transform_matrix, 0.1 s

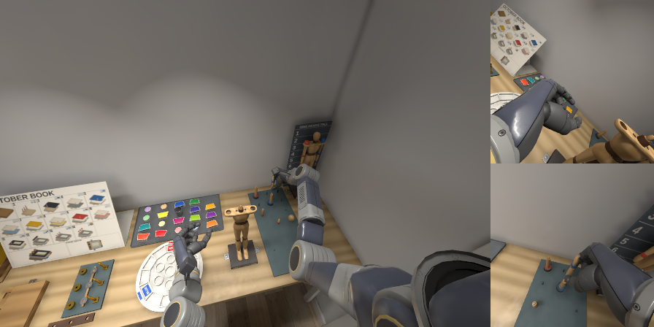R 648 -270 946, 6 33 -94, 98 -18 0, 1, tips 15 36 124, 16 60 125, 6 45 63, -10 43 55, -22 42 51. L 428 50 1077, 72 -61 -34, -65 -76 0, 17, tips 15 -24 124, 15 -69 126, 6 -43 75, -10 -40 66, -22 -39 60. Base. Camera 114 -18 1634, 71 -16 -69, -21 -98 0
right matrix: 0.168 0.984 0.056 0.648 0.926 -0.177 0.335 -0.270 0.339 -0.005 -0.941 0.946; gripper: 0.001; thumb: 0.015 0.036 0.124; index: 0.016 0.060 0.125; middle: 0.006 0.045 0.063; ring: -0.010 0.043 0.055; little: -0.022 0.042 0.051
left matrix: 0.259 -0.646 0.718 0.428 -0.221 -0.763 -0.607 0.050 0.940 -0.002 -0.340 1.077; gripper: 0.017; thumb: 0.015 -0.024 0.124; index: 0.015 -0.069 0.126; middle: 0.006 -0.043 0.075; ring: -0.010 -0.040 0.066; little: -0.022 -0.039 0.060
base: 0.000 0.000 0.000

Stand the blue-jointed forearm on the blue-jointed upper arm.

right matrix: 0.187 0.982 0.005 0.648 0.913 -0.176 0.368 -0.271 0.362 -0.064 -0.930 0.941; gripper: 0.000; thumb: 0.016 0.049 0.120; index: 0.018 0.049 0.121; ring: -0.010 0.044 0.055
left matrix: 0.259 -0.646 0.718 0.429 -0.221 -0.763 -0.607 0.050 0.940 -0.002 -0.340 1.077; little: -0.021 -0.039 0.060
